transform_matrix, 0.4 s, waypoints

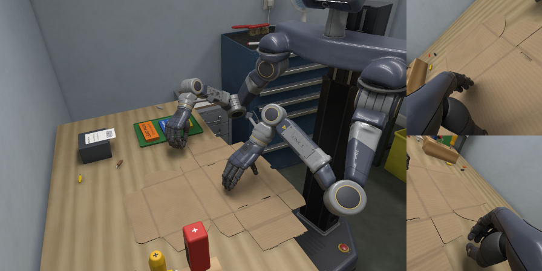R 491 -259 848, 15 21 -97, 88 42 23, 6, tips 16 37 122, 21 56 124, 4 59 124, -12 60 122, -28 62 109. L 419 7 831, 0 4 -100, -99 15 1, 96, tips 15 12 123, 21 -106 124, 4 -106 125, -13 -107 122, -28 -104 102. Base. Camera 902 572 1480, -44 -72 -54, -83 55 -6
right matrix: -0.452 0.879 0.154 0.491 0.884 0.418 0.208 -0.259 0.118 0.230 -0.966 0.848; gripper: 0.006; thumb: 0.016 0.037 0.122; index: 0.021 0.056 0.124; middle: 0.004 0.059 0.124; ring: -0.012 0.060 0.122; little: -0.028 0.062 0.109
left matrix: -0.154 -0.988 -0.004 0.419 -0.987 0.154 0.041 0.007 -0.040 0.010 -0.999 0.831; gripper: 0.096; thumb: 0.015 0.012 0.123; index: 0.021 -0.106 0.124; middle: 0.004 -0.106 0.125; ring: -0.013 -0.107 0.122; little: -0.028 -0.104 0.102
base: 0.000 0.000 0.000

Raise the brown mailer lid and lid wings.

right matrix: -0.624 0.730 0.278 0.520 0.774 0.529 0.348 -0.267 0.107 0.432 -0.895 0.848; thumb: 0.015 0.035 0.124; index: 0.021 0.058 0.125; middle: 0.004 0.059 0.125; little: -0.027 0.062 0.109
left matrix: -0.165 -0.981 0.099 0.414 -0.986 0.165 -0.013 -0.004 -0.004 -0.099 -0.995 0.811
